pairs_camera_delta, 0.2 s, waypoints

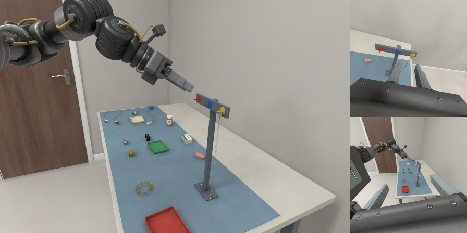R 174 -22 -35, -31 -13 94, 91 -33 25, 110. L 29 -82 509, 81 48 33, 26 21 -94, 34. Camera 519, 2 -93 -36

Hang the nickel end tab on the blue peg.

R: position x=+0 y=+0 z=+0 | L: position x=+40 y=+41 z=+0 rotation rx=+5.3 ry=-6.1 rz=+1.0 grip=-4
